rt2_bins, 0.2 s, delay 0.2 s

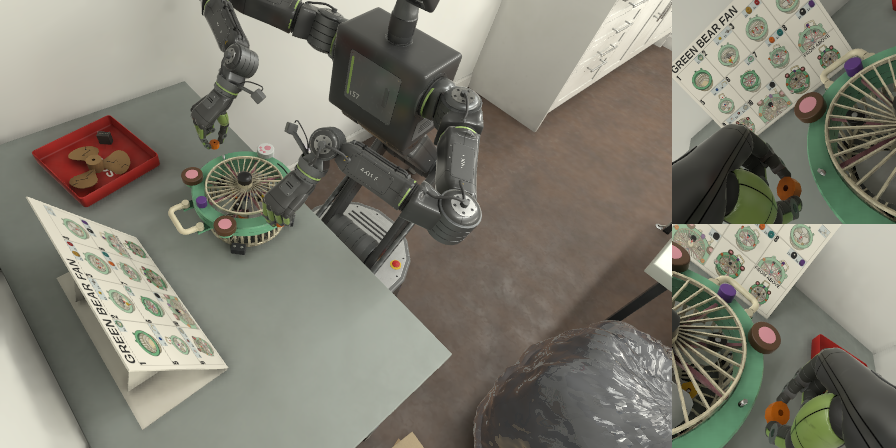R 445 -216 146, -1 -1 -100, 99 -13 -1, 9, tips 15 29 124, 15 62 126, 7 44 64, -10 41 57, -22 41 52. L 489 84 149, 0 0 -100, -99 13 0, 8, tips 15 -31 124, 15 -63 126, 6 -44 65, -9 -40 58, -21 -41 53. Base. Camera 921 536 962, -50 -35 -79, -68 72 12

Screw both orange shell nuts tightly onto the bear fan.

0 128 138 132 128 128 123 255 128 128 128 128 128 128 128 129 128 128 129 127 128 129 127 128 117 131 127 128 122 255 128 128 128 128 128 128 128 128 128 128 128 128 128 128 128 128 128 128
